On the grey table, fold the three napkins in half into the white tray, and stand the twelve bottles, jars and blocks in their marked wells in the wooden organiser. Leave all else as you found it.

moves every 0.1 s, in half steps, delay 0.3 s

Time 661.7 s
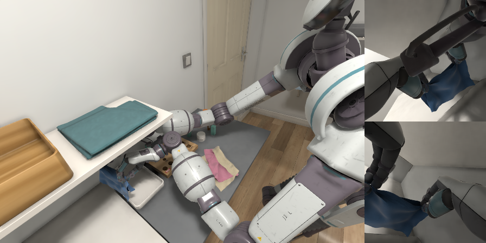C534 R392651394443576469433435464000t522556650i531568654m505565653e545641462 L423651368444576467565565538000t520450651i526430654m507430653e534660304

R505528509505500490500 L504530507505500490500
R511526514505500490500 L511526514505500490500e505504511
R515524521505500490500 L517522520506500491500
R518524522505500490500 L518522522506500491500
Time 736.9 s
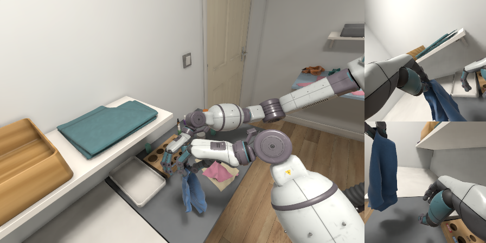C534 R479657381499585447410476463046t522525653i530592654m506591654e610635451 L493610341448585508584552484000t522447653i530430656m506433654e593636245

R508490502476506484500 L498494504496532490500
R508492502474506485500 L498494501495530489500
R507490500474506485500 L499494503495530489500
R508490502476506484500i500499500 L498494504496532490500
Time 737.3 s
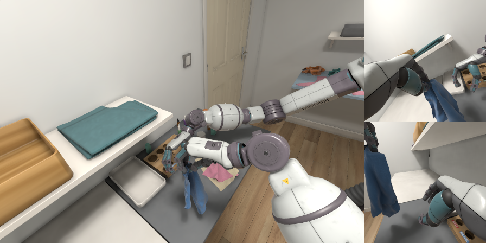C534 R481654382506574433406481471046t522525653i530592654m506591654e612638450 L494609343457589516581546464000t522447653i530430656m506433654e591627237

R507492500476504484500 L498496504496532490500
R509494499474504485500 L498496504496530490500
R508494497475506487500 L496494505496530490500
R508492497477506489500 L498496504496532493500
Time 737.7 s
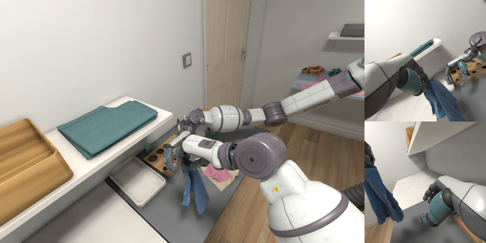C534 R483651381510560421403487478046t522525653i530591654m506591654e614640449 L494608344468592521574539445000t522447653i530430656m506433654e588619233

R508492497476506491500 L498494504497532495500
R508494497474508492500 L499494506498532497500
R510494496475508494500 L499496506496532498500
R509496495476506491500e520522487 L499496506496532498500
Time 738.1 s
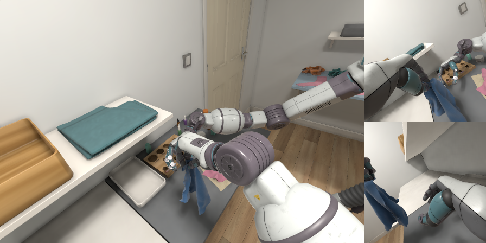C534 R485649380512544411402493483046t522525653i530591654m506591654e617644446 L494608345478594524561533428000t522447653i530430656m506433654e585614233

R509494495476506491500e519518486 L498496504495532496500
R509496495474506492500e519522481 L498496504495530496500
R507498493477506493500 L499496506496528498500
R506500494480506494500 L500498504496526498500
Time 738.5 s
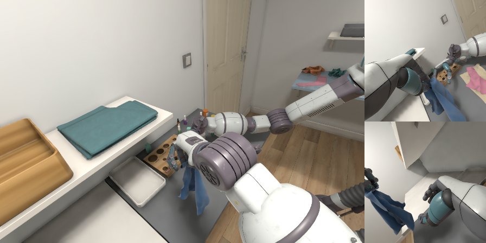C534 R487647379509527404401496490046t522525653i530591654m506591654e621649443 L494607346486595526543530415000t522447653i530430656m506433654e580612236

R504494495483504496500 L499496503498520497500
R504498495489502497500 L499498503499514498500
R502500499494502499500 L499500503499508498500
hold
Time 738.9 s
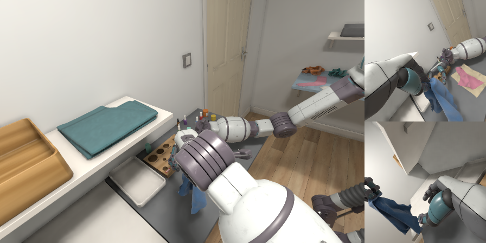C534 R488646378505511401400499494046t522525653i530591654m506591654e625654439 L494606347492596525525527407000t522447653i530430656m506433654e576610241

hold
hold
hold
hold
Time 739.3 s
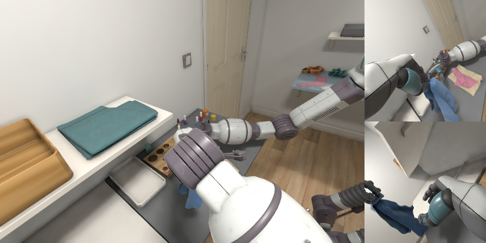C534 R488646378505507400400500495046t522525653i530591654m506591654e625654438 L494606348495597525521526406000t522447653i530430656m506433654e575610242

hold
hold
hold
hold
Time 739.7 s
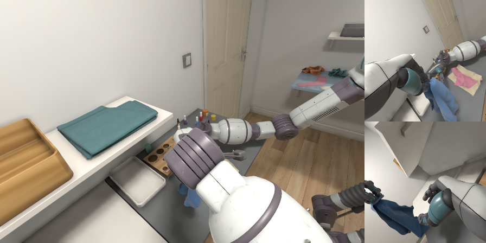C534 R488646378505507400400500495046t522525653i530591654m506591654e625654438 L494606348495597525521526406000t522447653i530430656m506433654e575610242

hold
hold
hold
hold
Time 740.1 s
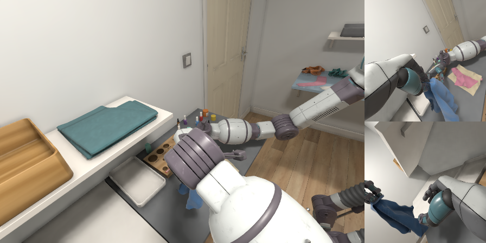C534 R488646378505507400400500495046t522525653i530591654m506591654e625654438 L494606348495597525521526406000t522447653i530430656m506433654e575610242

hold
R504498500500502500500 L500500500500496500500
R510496501497504499500t500501500i500499500m500499500 L500500500500490500500
R514496500497506499500t500505500i500497500 L502500499500484500500
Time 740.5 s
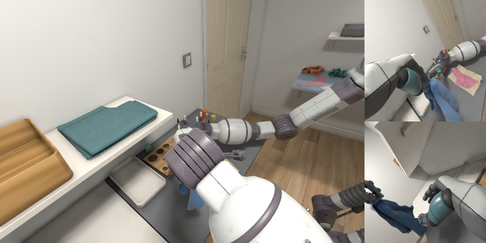C534 R488646378505507400400500495046t522525653i530591654m506591654e625654438 L494606348495597525521526406000t522447653i530430656m506433654e575610242

R517496501498506501500t500501500i500499500e526510519 L502500499498480501500
R517494501498508501500t500503500i500498500m500499500e527506528 L503498501499476503500
R518494503497508499500t500510498i500493499m500496499e530508529 L501500502501474502500
R520496497497508499500t500501500i500498500m500497500e528510523 L501500502500474500500
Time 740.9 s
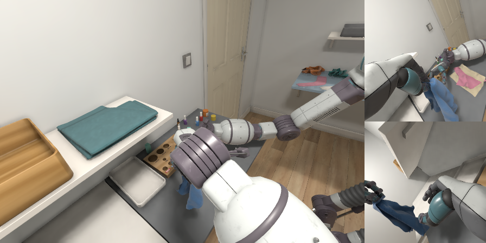C534 R491645378501506400400500499041t522528653i530589654m506590654e630657440 L494606347492597524531525408000t522447653i530430656m506433654e576610240

R517496497497508499500t500504500i500498500e527510521 L502500499500476500500
R516494495497508499500t501510498i500494499m500496499e526510512 L503498501500476500500
R517498497497508499500t500498500i500501500m500501500e526512508 L503502501500474500500
R513496494498508501500m500500501e524510504 L501500502500474500500
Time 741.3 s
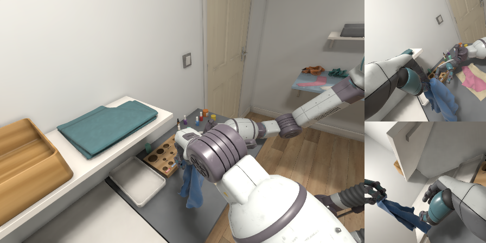C534 R494643378495504400400500505034t522532653i530585654m506587654e635658445 L494606348487597522547526416000t521447653i530430656m506433654e579610237

R513496494500508500500i500504501e521510503 L501500502500474500500
R512496493500508500500e520508502 L500500500498474501500
R512498493500508500500 L501502502498474501500
R509496492500508500500 L501500502500476500500
